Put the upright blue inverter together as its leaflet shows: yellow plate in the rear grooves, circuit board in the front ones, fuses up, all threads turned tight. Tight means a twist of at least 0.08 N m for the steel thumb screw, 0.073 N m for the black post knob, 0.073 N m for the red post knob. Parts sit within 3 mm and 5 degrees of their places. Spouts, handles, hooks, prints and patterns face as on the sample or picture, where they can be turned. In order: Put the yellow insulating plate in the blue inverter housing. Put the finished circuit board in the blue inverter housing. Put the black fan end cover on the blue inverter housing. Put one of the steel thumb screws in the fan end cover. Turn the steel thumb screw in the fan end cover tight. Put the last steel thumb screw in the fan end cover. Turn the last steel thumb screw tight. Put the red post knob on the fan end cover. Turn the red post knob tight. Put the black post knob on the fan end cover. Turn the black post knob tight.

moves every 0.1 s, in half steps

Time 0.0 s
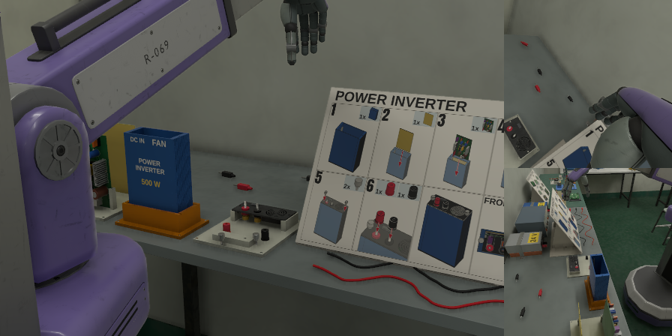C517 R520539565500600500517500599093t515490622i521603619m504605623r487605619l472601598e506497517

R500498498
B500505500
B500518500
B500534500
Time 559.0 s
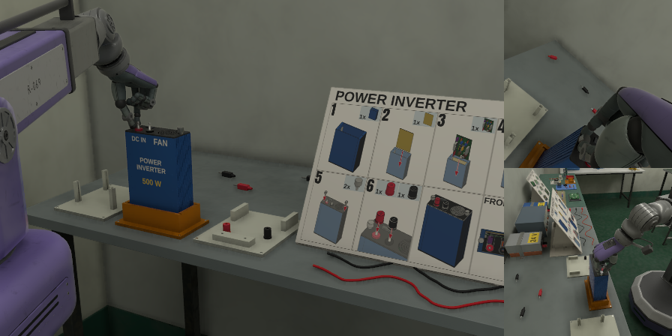C517 R437577598501600501550499586000t512542620i516563622m507533571r492529564l483531556e425529547

R502496498500520500500t508526486m500500499
R502496498500520500500
R502498498500520500500t508523488i503480493
R502498498500520500500t507515493i501489497
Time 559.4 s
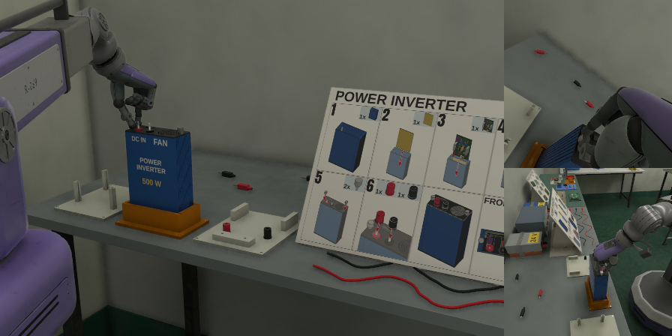C517 R437577598501600501562499578000t513542620i517563622m507533570r492529564l483531556e422529548

R502496498500520500500t507510496i500494499
R502496498500520500500
R502498500500520500500
R500498500500520500500t505513495i501490497
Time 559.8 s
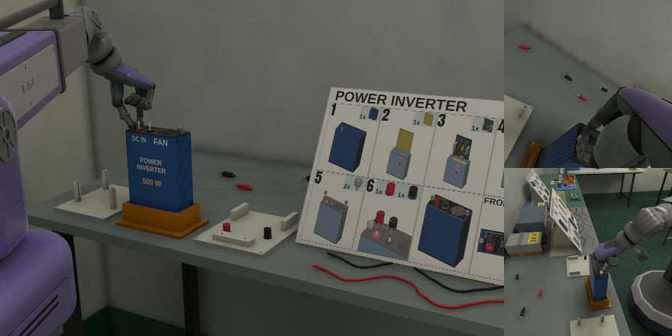C517 R437577598501600500572499569000t515541621i516564622m507533570r492529564l483531556e420529550

R500498498500520500500t504515494i501488497
R500498498500520500500t505517492i502485496
R500498500500520500500t506520491i503482495
R500498500500516500500t506522489i503479493
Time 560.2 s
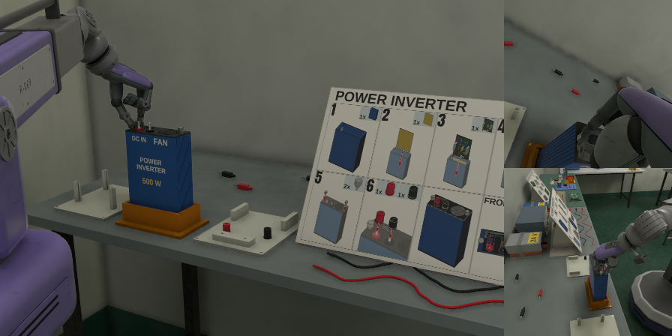C517 R437577598501600501581499558000t515543620i516564622m507533570r492529564l483531556e417529553

Rt507524487i504476492
Rt507526485i504474490
Ri502473490
R500498500
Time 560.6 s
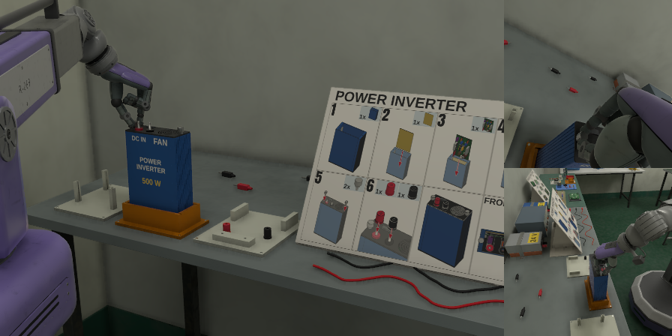C517 R437577598501600500583499556000t515543620i518564622m507533570r492529564l483531556e416529554

Rt507524486
Rt503512495i500487497r500500499
Rt500499500i501500500r500500501
Ri501500500r499500500
Rt501500500i501501500r500500499
Rt501500500i501501500r500500499
Rt501500499i501501500
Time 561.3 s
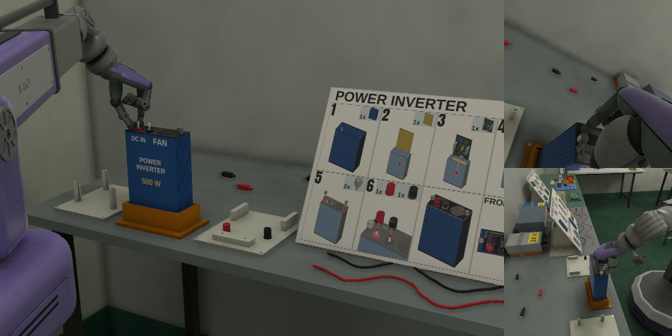C517 R437577598501600500582499557000t513540621i519566623m507533570r492529564l483531556e416529554

Rt501495499i500505500m500500502r500500501l500500501
Rt502489500i498507500m500501508r500501507l500500506
Rt502484500i497507500m500501511r499501506l500499507
Rt502487501i497504500m500502511l499501507
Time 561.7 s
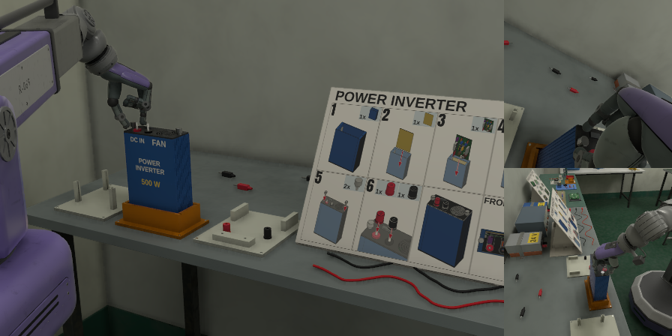C517 R437577598501600500582499557008t515529621i517573623m507533577r492529570l483530561e416529554

Rt500495501i498501500m500503508r499501503l500501504
Ri499499500m499502505r500501503
Rt499502500i499498500r500501503l500501502
Rm500501502r500501503l500501502
Rt500501500i500498500r500501503l500501502
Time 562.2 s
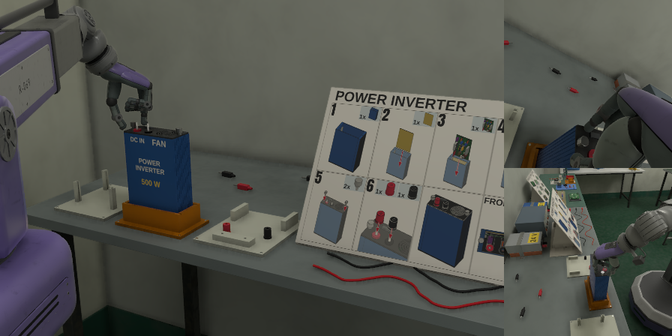C517 R437577598501600500582499557014t515525622i515572623m506536586r491531576l482532566e416529554

Ri500497500r500500503l500501505
R502498498500498500500i500498500r500500502
R502498498500494500500l500500503
R502498498500484500500
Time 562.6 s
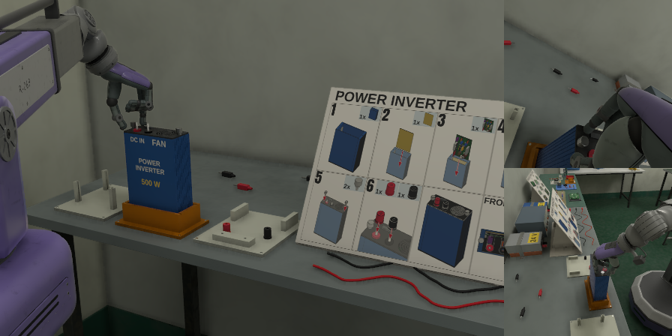C517 R437577598501600500581499559013t515525622i515570623m507536586r491531578l482532570e417529554

R502498498500476500500
R502498498500468502500
R502496498500462502500
R502496498502460500500
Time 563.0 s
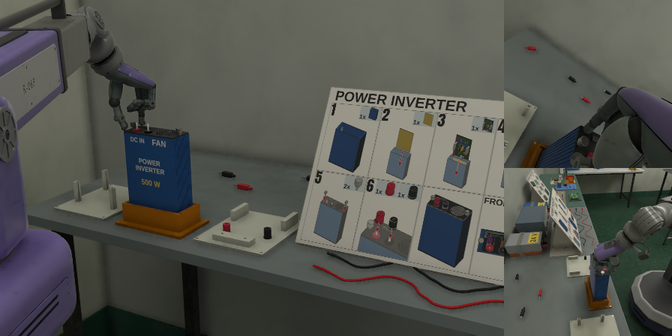C517 R437577598500600500565500576013t515525622i515570623m507536586r491531579l482532570e421529550

R502498498502460500500
R502498498500460502500
R502498498500460502500
R502498498500464500500
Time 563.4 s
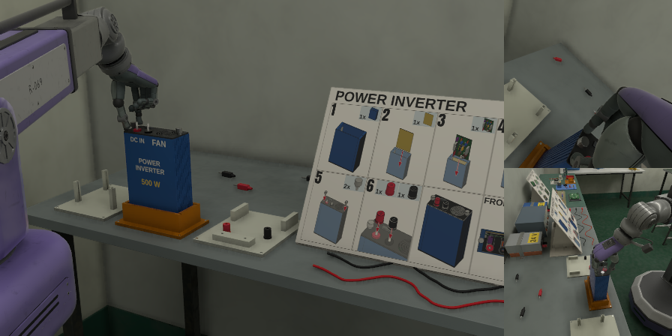C517 R437577598500600500541500591013t515525622i515570623m507536586r491531579l482532570e426529547

R502498496500468500500
R500498496500476502500
R500498498500484502500
hold
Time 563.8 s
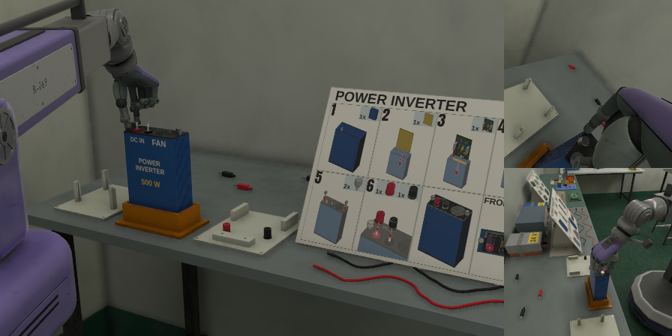C517 R437577598500600500527500596013t515525622i515570623m507536586r491531579l482532570e431529545

R502498498
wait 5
Rt500502500i500499500
Rt500504500i500497500
Rt500504500i500497500
Rt500504500i500496500
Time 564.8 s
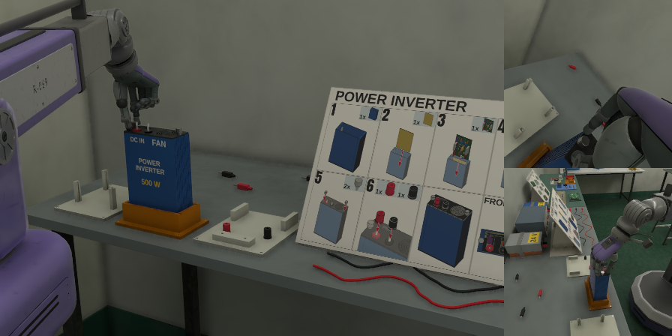C517 R437577598500600500527500596009t515528622i515568623m507536586r491531579l482532570e431529545

Rt500504500i500495499
Rt500504500i501495499
Rt500504500i500498500
Rt500504500i500502500
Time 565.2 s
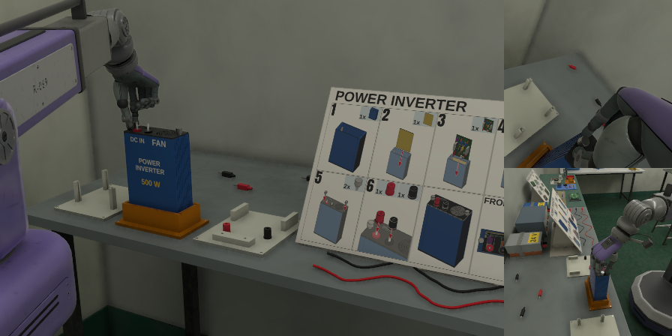C517 R437577598500600500527500596001t515533622i516563622m507536586r491531579l482532570e431529545

Rt500504500i500502500
Rt500504500i500498500
Rt500504500i500499500
Rt500499500
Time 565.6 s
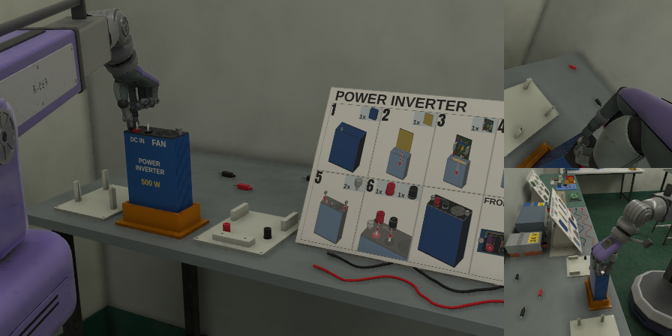C517 R437577598500600500527500596000t515536622i516563622m507536586r491531579l482532570e431529545

Ri500498500
Ri501496499
Ri501495499
Rt500503499i500498500
Rt502515495i502487497m500499498r500499497l501500498
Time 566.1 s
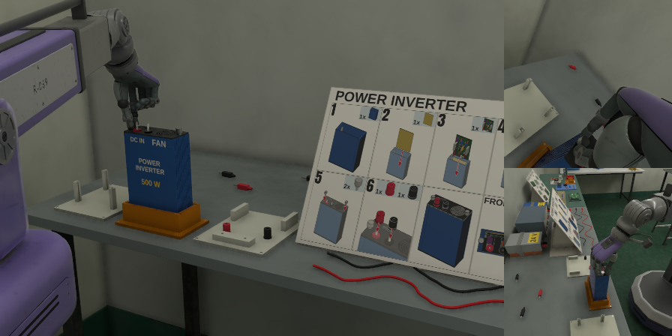C517 R437577598500600500527500596000t515535622i516561622m507536586r491531579l482532570e431529545

Rt503525488i504476491m500498496r500499496l501499496
Rt504529485i506470487m500498496r500499496
Rm500498496r500499496l501499496
Rt504529485i505470487m500498496r500499496l501500496
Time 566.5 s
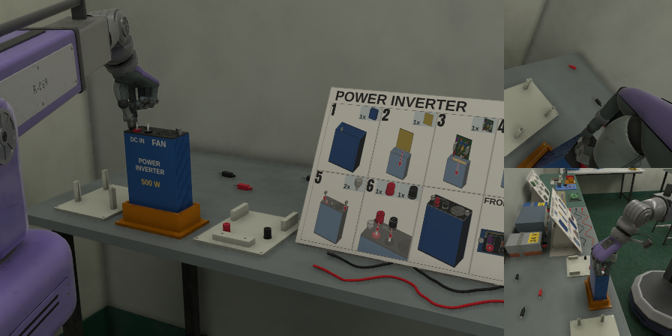C517 R437577598500600500527500596000t515538621i516559622m507534582r492530574l483531565e431529545

Rm500499496r500499496l501500496
Rm500499496r500499496l501500496
Rm500499496r500499496l501500496
R502496498502504500500m500499496r500499496l500500496
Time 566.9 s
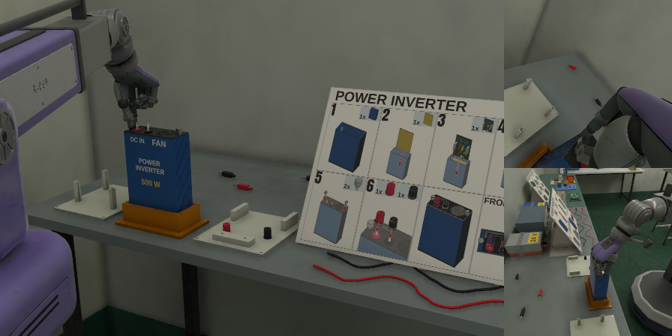C517 R437577598500600500527500596000t515538621i516559622m507533577r492529569l484531559e431529545

R502496498502512500500m500499496r500499496
R500496498500518500500m500499496r500500496
R502496498500520500500t505530484m500499496
R502496498500520500500
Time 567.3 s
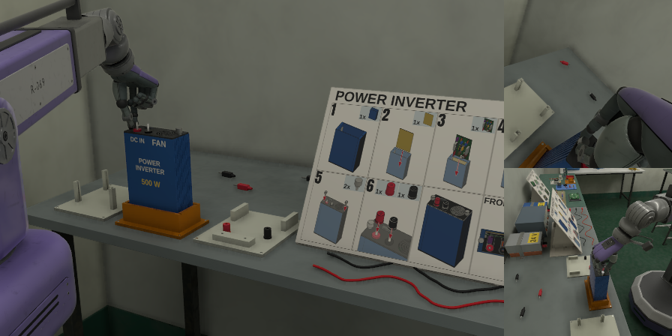C517 R437577598500600500538500592000t513538621i517559622m507532572r492528566l483531557e428529546

R502496498500520500500t507530484m500500497r500500497
R500496498500520500500
R502496498500520500500
R502496496500520500500
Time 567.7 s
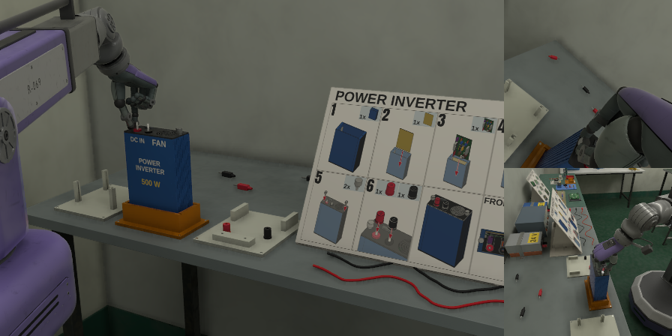C517 R437577598500600500551500586000t513538621i517559622m507532570r492528565l483531557e425529547

R502496496500520500500t507525488i504476491l501500500
R502498498500520500500t506517493i502485495
R502498498500520500500t507515494i502488496
R502498498500520500500
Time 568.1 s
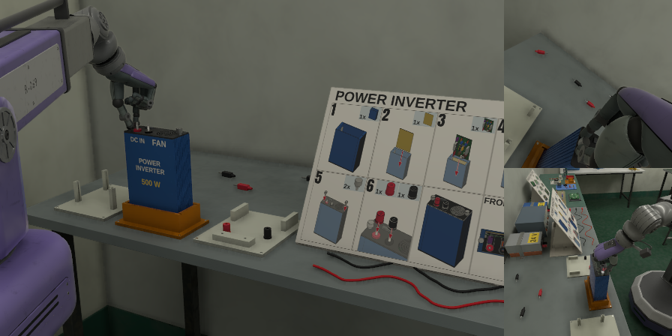C517 R437577598500600500562500578000t513537622i517559622m507532570r492528564l483531556e422529549

R502496496500520500500r500501498
R502496498500520500500t507514495m500501500l500500501
R502496498500520498500t507515495i501486496
R500496498500520500500t507515494
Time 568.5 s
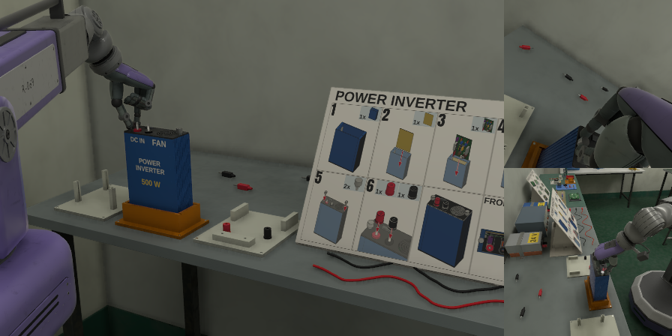C517 R437577598500600500572500569000t513537622i517559622m507533570r492529564l483531556e420529551

R500498498500520500500t508517493i501485495
R500498498500520500500
R502498498500520500500t509519491i502483494
R502496498500514500500t509522490i503480493
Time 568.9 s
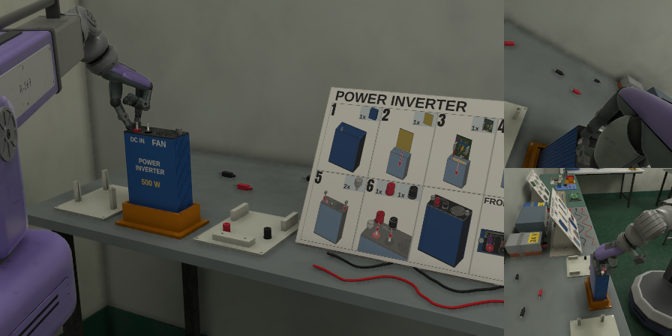C517 R437577598500600500581500558000t513537622i516559622m507533570r492529564l483531556e417529553

Rt510525487i504477491
R502496496500502500500t511528485i505474489
Rt512530484i506472488
hold
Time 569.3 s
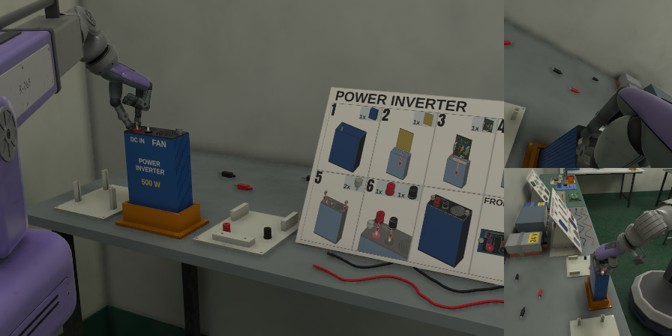C517 R437577598500600500582500557000t513538622i516559622m507533570r492529564l483531556e417529554

hold
Rt512530483
hold
hold
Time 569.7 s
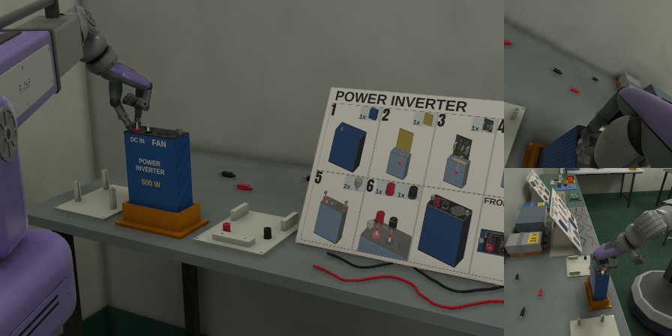C517 R437577598500600500582500557000t513538621i516559622m507533570r492529564l483531556e417529554

Rt508521491i503481494r500500499
Rt502505499i501495499r500500499
Rt500499500i500501500r499500500l500500499
Rr499500500l500500499
Rt501500499r500500499l500500501
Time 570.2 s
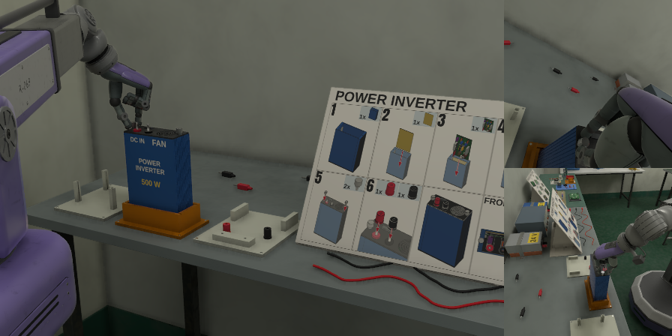C517 R437577598500600500582500557000t512535622i516561622m507533570r492529564l483531555e417529554

Rt501500499i500501500r501500500l500500501
Rt501497499i499503500
Rt502491500i499508501m500500505r500500504l500501504
Rt502489500i499510501m500501506r499501509l500500506
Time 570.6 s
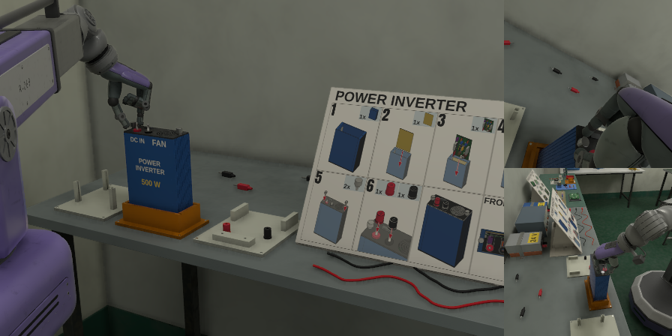C517 R437577598500600500582500557005t514530621i515566623m507533573r493529566l482531558e417529554

Rt502493501i500507501m500502511l500500509
Ri500502500m500501505r499502508l500501507
Rm500500507r499502506l500501506
Rm500501505r500501503l500501502
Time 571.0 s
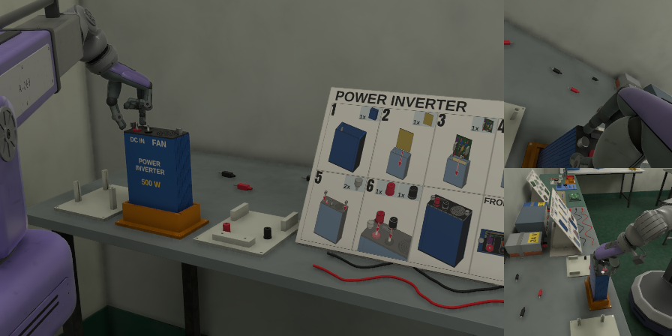C517 R437577598500600500582500557012t515525622i515570623m507534582r491531576l482532567e417529554

Rr500500502l500501502
Rm500501503r500500501l500500502
Rm500501502l500500503
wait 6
R502486498
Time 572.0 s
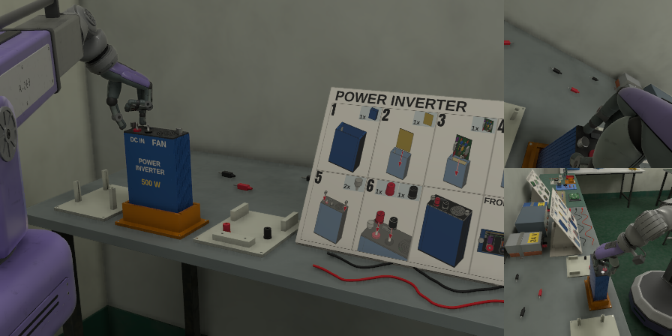C517 R437577598500600500582500557013t515525622i515570623m507536586r491531578l482532570e417529554

R504474498
R511460493
R525454486
R554468470
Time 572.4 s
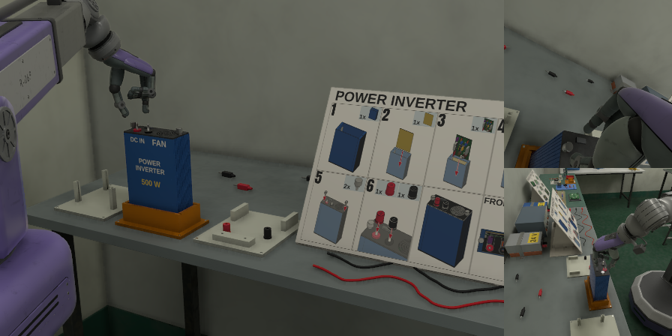C517 R440570597500600500582500557013t515525622i515570623m507536586r491531578l482532570e418523553

R581488455
R598500448
R604504446
R602508446
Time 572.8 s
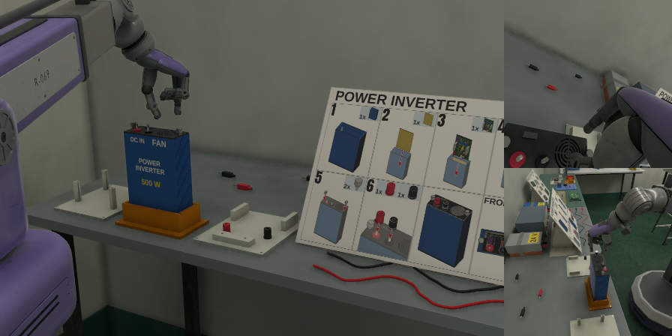C517 R459570587500600500582500557013t515525622i515570623m507536586r491531578l482532570e433522544

R596510448500498500500
R583514455500492500500
R567518465500484498500
R548524474502476498500
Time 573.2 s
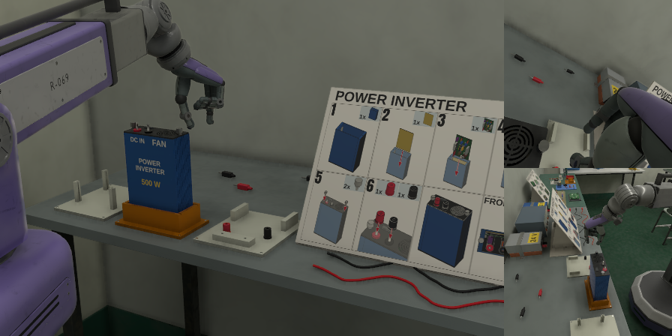C517 R475573579500600500577500564013t515525622i515570623m507536586r491531578l482532570e448525535

R531528484502470500500
R517532489500464500500
R513534493500462500500
R511536493500460500500
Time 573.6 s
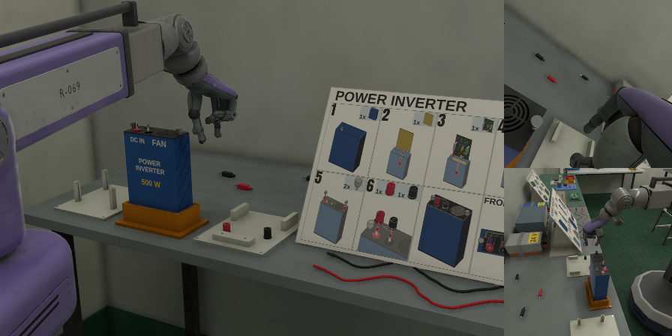C517 R479580577500600500559500581013t515525622i515570623m507536586r491531578l482532570e456531529

R511536493500460500500
R511536493502460500500
R509536493502462500500
R511536493500462500500
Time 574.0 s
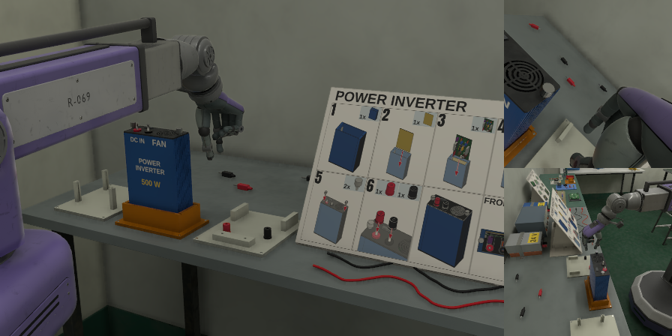C517 R481588576500600501535499594013t515525622i515570623m507536586r491531578l482532570e464537525

R512536495500460500500
R512536495500460500500
R509534493500460500500
R511534493500460500500
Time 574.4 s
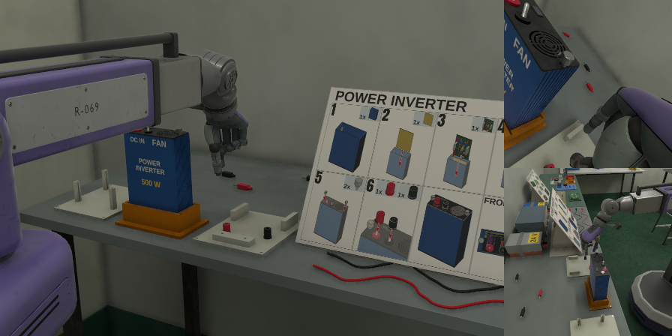C517 R483596575500600500508500600013t515525622i515570623m507536586r491531578l482532570e472544524

R512534495500460500500
R511536493500460500500
R509536493500460500500
R511534493500462502500
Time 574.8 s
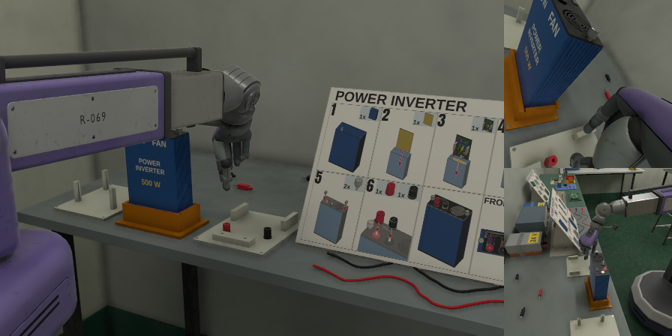C517 R485603574500600500480500598013t515525622i515570623m507536586r491531578l482532570e481550525

R512536495500462502500
R512536495500460500500
R509534493500462500500
R508530493500466500500
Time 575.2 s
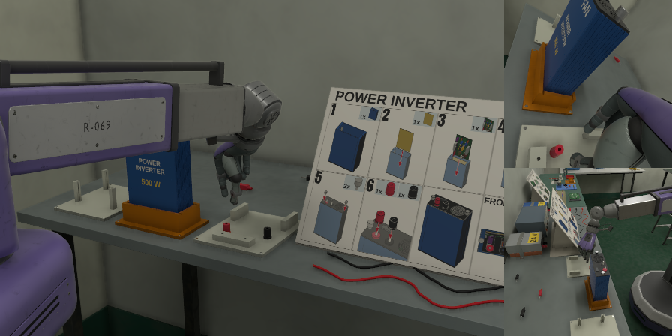C517 R487611573500600500455499589013t515525622i515570623m507536586r491531578l482532570e489556528

R508524495500472500500
R506516498500480500500
R504510498500488500500
hold
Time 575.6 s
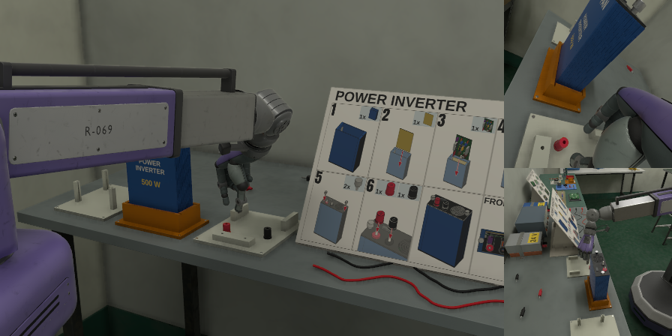C517 R488614573500600501443499582013t515525622i515570623m507536586r491531578l482532570e493560531

hold
hold
R500498498
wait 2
R496506498
R492514497
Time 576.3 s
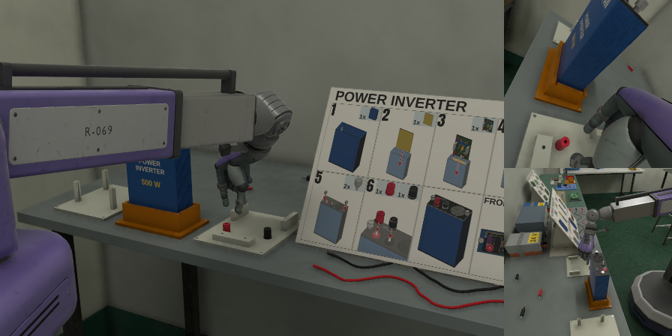C517 R488615573500600500443500582013t515525622i515570623m507536586r491531578l482532570e493560531

R488526495
R486534495
R488536497
R492534497498500500500
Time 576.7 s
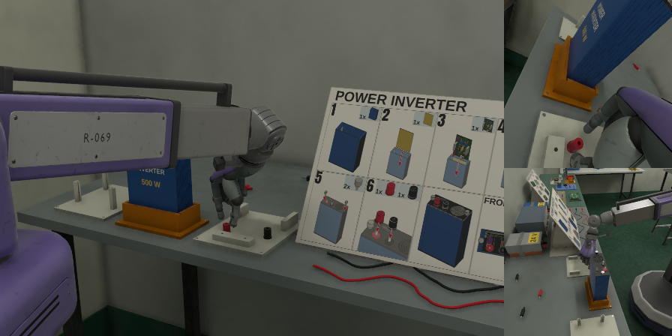C517 R485622572500600500443500583013t515525622i515570623m507536586r491531578l482532570e491566530

R498522498
R500514498500500500500
hold
hold
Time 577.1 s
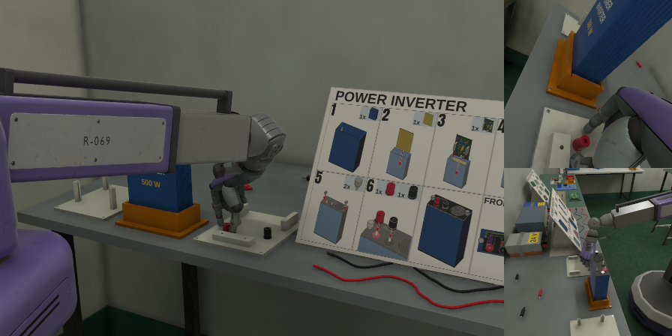C517 R485625572500600500444500583013t515525622i515570623m507536586r491531578l482532570e491569530

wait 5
R500500500
hold
hold
hold
R500498496t500502500
